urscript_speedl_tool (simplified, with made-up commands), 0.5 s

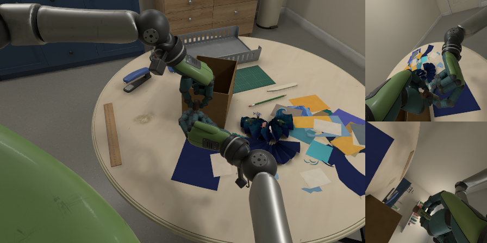R 31 485 513, -12 0 99, -99 2 -12, 12, tips 17 38 122, 24 65 125, 6 64 125, -10 43 56, -22 41 51. L 28 447 516, -5 100 3, -100 -5 2, 3, tips 15 -35 124, 16 -61 125, 7 -44 67, -10 -40 59, -21 -40 54. Camera 677, -1 70 71, 100 1 0

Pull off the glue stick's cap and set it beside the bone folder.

right: speedl(in_tool([0.000, 0.000, 0.000, 0.00, 0.00, 0.00]), a=5)
right: rq_move(255)
right: set_thumb([0.000, 0.000, 0.000])
right: set_index([0.000, 0.000, 0.000])
right: set_middle([0.000, 0.000, 0.000])
right: set_ring([0.000, 0.000, 0.000])
right: set_little([0.000, 0.000, 0.000])
left: speedl(in_tool([0.001, 0.000, -0.023, 0.00, 0.00, 0.00]), a=5)
left: rq_move(255)
left: set_thumb([0.000, 0.000, 0.000])
left: set_index([0.000, 0.000, 0.000])
left: set_middle([0.000, 0.000, -0.005])
left: set_ring([0.000, -0.001, -0.002])
left: set_little([-0.001, -0.003, -0.005])
